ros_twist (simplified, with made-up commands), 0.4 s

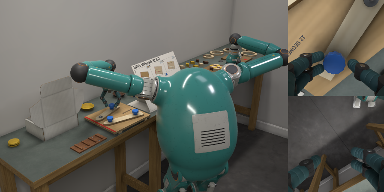R 318 -398 168, 0 0 -100, 0 100 0, 49, tips 0 -34 146, 12 32 147, -12 32 147. L 340 364 65, -1 0 -100, 29 96 0, 38, tips 0 28 146, 12 -27 147, -12 -27 146. Base. Camera -1369 654 865, 88 -25 -40, -28 -96 0

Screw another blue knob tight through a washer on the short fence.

right_twist: {linear: {x: 0.000, y: 0.000, z: 0.000}, angular: {x: 0.00, y: 0.00, z: 0.00}}
right_gripper: {position: 0.049}
right_thumb: {thumb_x: 0.000, thumb_y: 0.000, thumb_z: 0.000}
right_index: {index_x: 0.000, index_y: 0.000, index_z: 0.000}
right_middle: {middle_x: 0.000, middle_y: 0.000, middle_z: 0.000}
left_twist: {linear: {x: -0.005, y: 0.000, z: 0.000}, angular: {x: 0.00, y: 0.00, z: 1.85}}
left_gripper: {position: 0.030}
left_thumb: {thumb_x: 0.000, thumb_y: -0.011, thumb_z: 0.000}
left_index: {index_x: 0.000, index_y: 0.006, index_z: 0.000}
left_middle: {middle_x: 0.000, middle_y: 0.008, middle_z: 0.000}
cmd_vel: {linear: {x: 0.000, y: 0.000}, angular: {z: 0.000}}
